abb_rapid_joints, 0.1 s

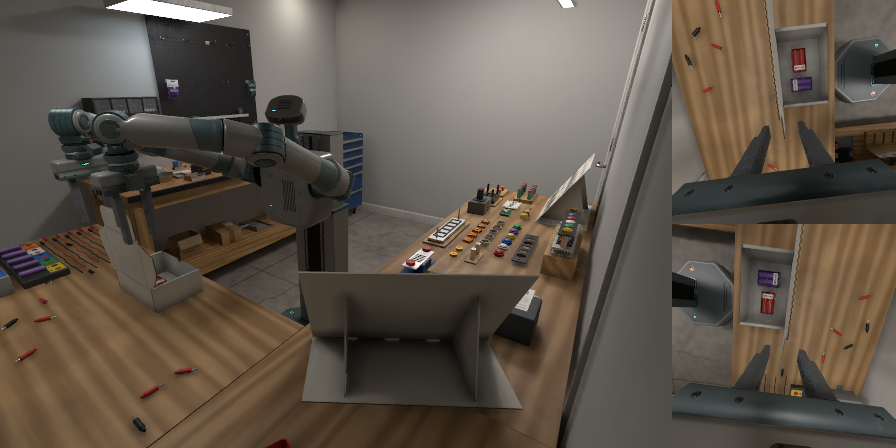R joints 114 12 -98 48 -70 104 -52, 742 -133 240, -2 0 -100, 100 -4 -2, 51. L joints 119 9 -112 46 -58 99 -54, 744 114 238, -2 0 -100, -100 -3 2, 51. Torso joints 586. Base. Camera 1106 977 569, -75 -55 -36, -58 81 -1
T_ROB_R: MoveAbsJ [114.2,12.3,-98.1,47.7,-70.1,104.5,-51.6], vmax, fine, tool0;
T_ROB_R: g_MoveTo 50.9;
T_ROB_L: MoveAbsJ [118.6,8.9,-111.8,46.2,-58.0,98.8,-54.4], vmax, fine, tool0;
T_ROB_L: g_MoveTo 51.3;
Set_torso [586.1];
Set_base [0.0,0.0,0.0];

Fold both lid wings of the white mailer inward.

T_ROB_R: MoveAbsJ [113.2,13.3,-98.2,50.5,-70.3,102.9,-50.0], vmax, fine, tool0;
T_ROB_L: MoveAbsJ [117.9,9.9,-112.0,48.6,-58.5,97.0,-53.4], vmax, fine, tool0;
